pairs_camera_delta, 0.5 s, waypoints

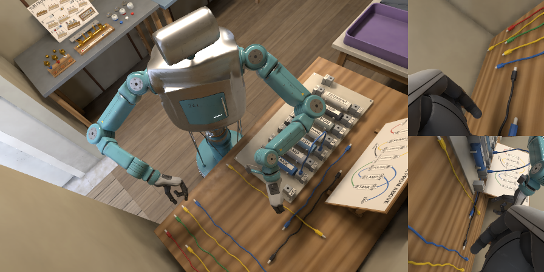R -100 268 993, 32 91 26, 95 -32 -4, 18, tips 15 24 124, 15 71 126, 7 44 74. L 302 279 951, 42 59 69, -2 -76 65, 17, tips 15 -24 125, 15 -69 125, 6 -43 74. Base. Camera 1147, -20 -46 -87

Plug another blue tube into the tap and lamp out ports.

R: position x=+0 y=+0 z=+0 thumb thumb_x=+0 thumb_y=+0 thumb_z=+0 index index_x=+0 index_y=+1 index_z=+0 middle middle_x=+0 middle_y=+0 middle_z=+0 | L: position x=+34 y=+53 z=+16 rotation rx=+0.4 ry=-26.9 rz=-19.6 grip=-1 thumb thumb_x=+0 thumb_y=+0 thumb_z=+0 index index_x=+0 index_y=+0 index_z=+0 middle middle_x=+0 middle_y=+0 middle_z=+0 | base forward=+0 left=+0 turn_left=+0.0
